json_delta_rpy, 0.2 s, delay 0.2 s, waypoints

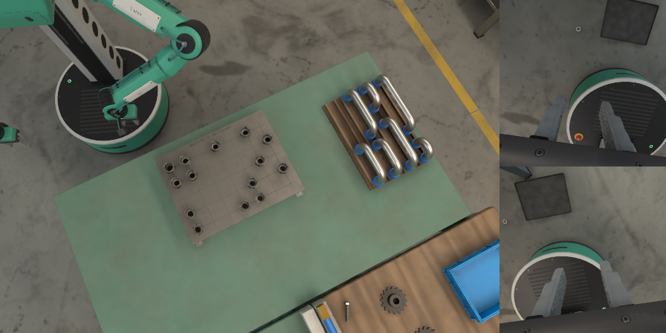R 417 -173 730, 0 -1 -100, 0 -100 1, 42. L 365 268 727, -1 -1 -100, -1 -100 1, 42. Base. Camera 915 710 2081, -24 1 -97, 8 100 -1

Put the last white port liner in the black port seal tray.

{"right": {"position": {"x": 0.5, "y": -0.3, "z": -18.2}, "rotation": {"roll": 0.2, "pitch": 0.3, "yaw": -0.1}}, "left": {"position": {"x": 0.5, "y": 0.0, "z": -17.9}, "rotation": {"roll": 0.5, "pitch": -0.4, "yaw": 0.4}}, "base": {"forward": 0.2, "left": 0.1, "turn_left": 0.0}}
